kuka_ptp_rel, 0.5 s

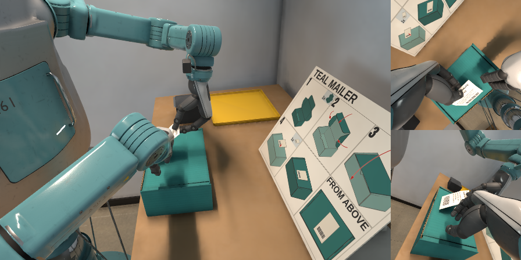R joints 53 19 -64 97 82 -61 -29, 370 65 138, -17 21 -96, 0 98 21, 23, tips 15 28 125, 21 66 125, 5 66 125. L joints 68 43 -68 102 84 -97 71, 386 172 173, -72 -25 -65, -64 -14 75, 0, tips 15 -40 123, 20 -51 124, 4 -50 125. Torso joints 354. Base. Camera 603 -369 512, -26 82 -52, 96 25 -9

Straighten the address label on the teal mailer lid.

R: GRIP(22.7)
L: PTP_REL {A1 -1.94, A2 -1.75, A3 -1.24, A4 -6.14, A5 -2.84, A6 2.83, A7 -4.73}
